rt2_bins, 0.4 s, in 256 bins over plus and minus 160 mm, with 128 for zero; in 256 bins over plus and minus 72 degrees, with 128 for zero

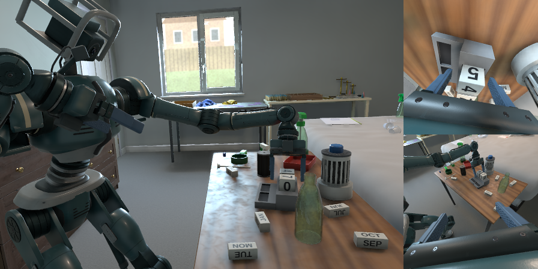R 383 -172 309, 23 81 -55, 97 -21 9, 110. L 616 305 66, 8 -41 -91, 98 20 0, 83. Base. Camera 802 -580 401, -48 85 -20, 88 48 -5

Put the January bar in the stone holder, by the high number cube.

0 128 128 128 128 128 128 0 125 122 151 129 128 131 63 128 128 128
